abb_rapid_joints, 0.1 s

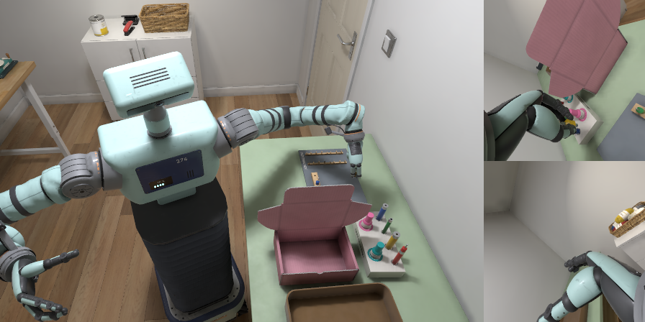R joints -1 79 32 136 85 -25 121, 413 -243 1269, 29 95 10, 96 -29 -2, 81, tips 13 -10 103, 18 89 104, 3 90 105. L joints -31 51 65 115 119 -103 -11, 236 579 1003, 9 22 -97, -92 40 1, 6, tips 13 -31 105, 20 -48 105, 5 -50 105. Torso joints 248. Base. Camera 751 -40 1804, -65 26 -72, 39 92 -2
T_ROB_R: MoveAbsJ [-1.1,79.2,32.2,135.7,84.7,-25.4,120.6], vmax, fine, tool0;
T_ROB_R: g_MoveTo 80.6;
T_ROB_R: Set_thumb [12.6,-10.3,103.3];
T_ROB_R: Set_index [17.8,89.0,104.3];
T_ROB_R: Set_middle [3.4,89.6,105.3];
T_ROB_L: MoveAbsJ [-31.0,51.2,65.2,114.8,119.5,-102.9,-11.4], vmax, fine, tool0;
T_ROB_L: g_MoveTo 5.9;
T_ROB_L: Set_thumb [13.1,-30.5,104.6];
T_ROB_L: Set_index [19.7,-48.4,105.0];
T_ROB_L: Set_middle [4.7,-49.5,105.1];
Set_torso [248.4];
Set_base [0.0,0.0,0.0];

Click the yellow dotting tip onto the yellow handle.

T_ROB_R: MoveAbsJ [-1.2,79.3,32.3,135.7,84.9,-25.4,120.5], vmax, fine, tool0;
T_ROB_L: MoveAbsJ [-23.8,58.3,58.8,107.9,119.1,-101.8,-13.7], vmax, fine, tool0;
T_ROB_L: g_MoveTo 0.0;
T_ROB_L: Set_thumb [14.2,-44.4,99.6];
T_ROB_L: Set_index [18.8,-41.7,103.0];
T_ROB_L: Set_middle [4.6,-42.5,102.0];
